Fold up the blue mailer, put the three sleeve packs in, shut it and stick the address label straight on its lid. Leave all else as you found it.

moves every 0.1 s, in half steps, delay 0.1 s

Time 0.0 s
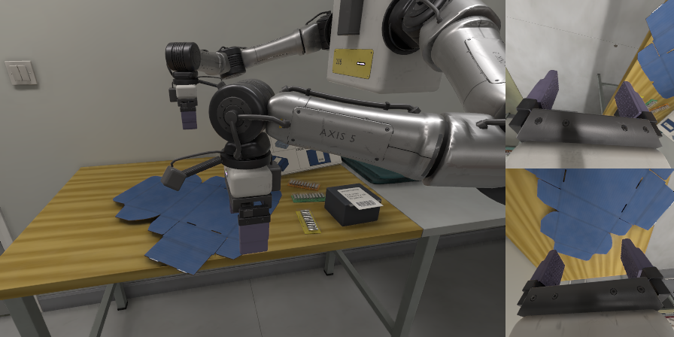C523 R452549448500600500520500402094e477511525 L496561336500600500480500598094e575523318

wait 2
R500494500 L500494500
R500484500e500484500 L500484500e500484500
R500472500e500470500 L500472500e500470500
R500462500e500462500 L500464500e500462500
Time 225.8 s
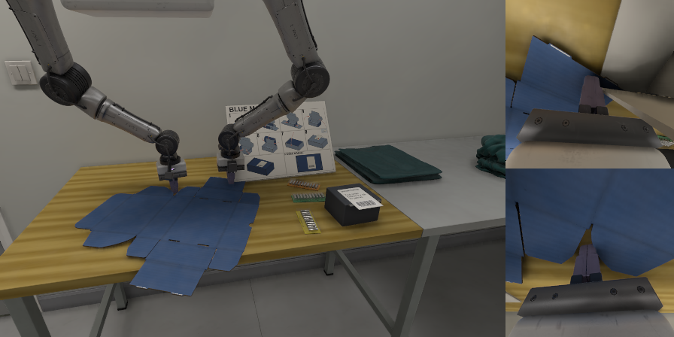C523 R427616471501600500407501462000e364520457 L477614484496599510597502522000e541517464

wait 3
R492510497 L524502511
R489512497 L526502511
L529502511
R486512496 L532502512
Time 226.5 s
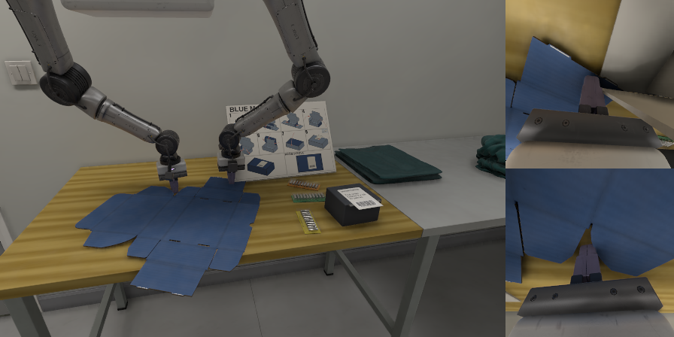C523 R427616471501600500407501462000e364520457 L477614485496599510597502522000e541516464

R485512495 L533502513
R482512495 L536504513
R481514493 L538504515
R478514493 L538504515
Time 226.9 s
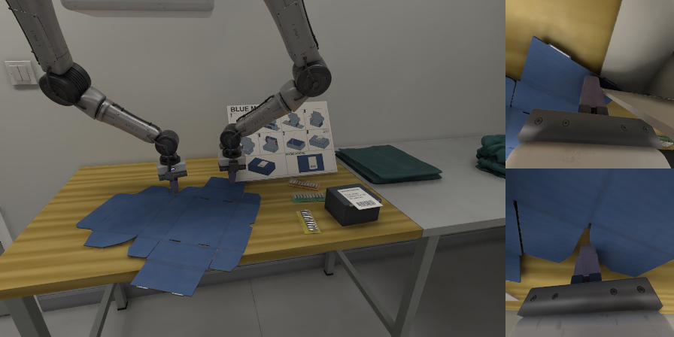C523 R427616471502600501408502462000e364520457 L478614485495599510597502523000e542516464

L540504515
L542504516
hold
hold
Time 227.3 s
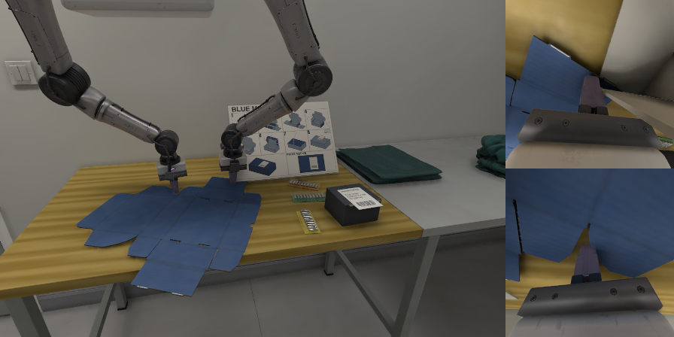C523 R427616471503600501408503461000e363520457 L479614485495599510597503523000e542516464

hold
hold
hold
hold
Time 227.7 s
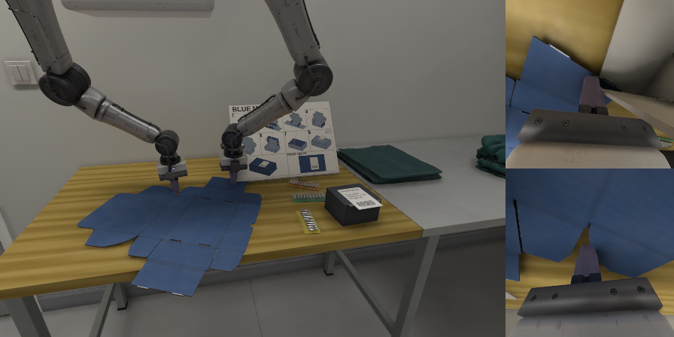C523 R428616471503600501408503461000e363520457 L479614485495599510597503523000e543515464

hold
hold
hold
hold
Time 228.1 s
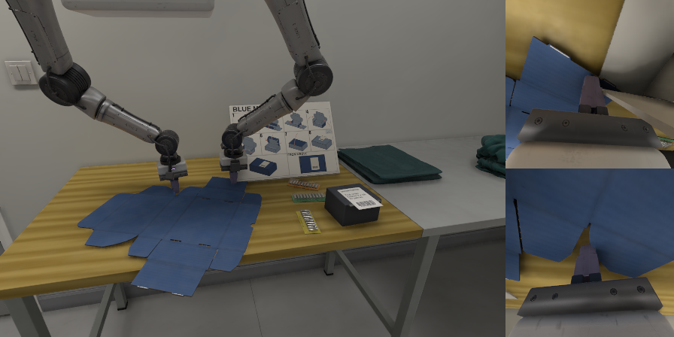C523 R428616471503600501408503461000e363520457 L479613485495599510597503523000e543515464

hold
hold
hold
R471514491497504508500
